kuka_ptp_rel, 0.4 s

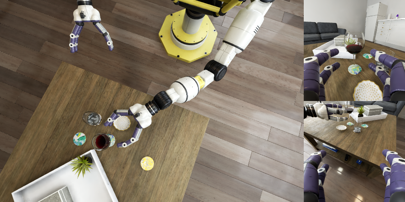R joints 17 64 25 132 -104 73 -85, 711 -529 613, 75 32 -59, 44 -90 7, 202, tips 29 -117 235, 29 116 235, -29 116 235, -29 -116 235. L joints 72 -7 -36 63 22 -30 96, 1155 -185 592, 81 -57 -14, -58 -82 0, 115, tips 29 70 235, 29 -70 235, -29 -70 235, -29 70 235. Torso joints 131. Camera 1098 26 1592, -19 -8 -98, -35 94 -1

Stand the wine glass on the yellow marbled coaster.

L: PTP_REL {A1 6.15, A2 -4.05, A3 -1.02, A4 -14.84, A5 4.95, A6 7.51, A7 -3.88}
L: GRIP(104.7)
L: SET_thumb({thumb_x 0.0, thumb_y -2.9, thumb_z -0.1})
L: SET_index({index_x 0.0, index_y 4.4, index_z 0.0})
L: SET_middle({middle_x 0.0, middle_y 4.4, middle_z 0.0})
L: SET_ring({ring_x 0.0, ring_y -3.3, ring_z 0.0})
